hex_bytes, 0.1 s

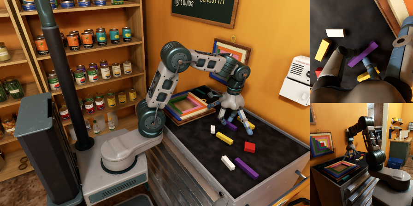R 339 582 743, 0 100 0, 85 0 52, 18, tips 0 -18 158, 124 0 138, 0 18 158, -124 0 139. Base. Camera 1567, -1 54 84, 100 2 0

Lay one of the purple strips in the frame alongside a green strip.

800800800800800800FFC8008067F37E38008178007F87F4810800818800800800
